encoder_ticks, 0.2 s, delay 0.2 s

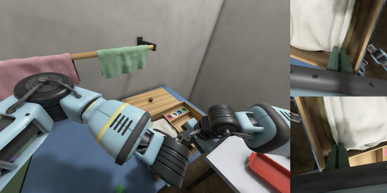R joints 108 56 -86 129 -102 72 -48, 426 -168 56, 14 28 -95, 84 48 27, 3. L joints 127 1 -104 119 73 -83 60, 360 -54 56, 32 -2 -95, -83 -49 -27, 5. Torso joints 369. Base. Head 0 38. Camera 214 0 483, 79 0 -61, 0 -100 0
3282,2686,1068,3518,892,2864,1504,3,3492,2056,869,3399,2875,1106,2729,5,369,0,0,2048,2049,2479

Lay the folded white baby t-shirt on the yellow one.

3286,2679,1066,3506,921,2887,1498,6,3478,2071,881,3397,2888,1127,2711,0,369,0,0,2048,2049,2480
